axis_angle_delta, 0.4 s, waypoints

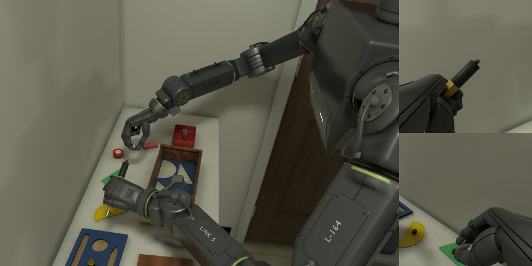R 543 -116 904, 2 40 -92, 97 22 12, 6, tips 12 29 104, 19 46 105, 4 50 105, -8 34 48, -18 34 44. L 546 73 914, 53 -49 -69, -82 -10 -56, 17, tips -11 -5 100, 17 -35 53, 4 -35 55, -8 -32 46, -18 -31 47. Base. Camera 338 636 1516, 3 -82 -57, -99 -12 12

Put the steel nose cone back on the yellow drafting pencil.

right position: -1.5 6.3 5.4; rotation: 1.00 -0.05 0.00 20.1; gripper: 0.0; thumb: 0.0 0.8 -0.3; index: -0.1 -0.4 -0.1; middle: 0.1 -0.6 -0.2; ring: -0.1 0.1 -0.1; little: 0.0 0.1 -0.1
left position: 0.0 0.0 0.0; gripper: 1.8; thumb: 0.0 0.1 0.0; index: 0.0 -0.1 -0.1; middle: 0.0 -0.1 -0.1; ring: 0.0 -0.1 0.1; little: 0.0 -0.3 -0.3
base: 0.0 0.0 0.0
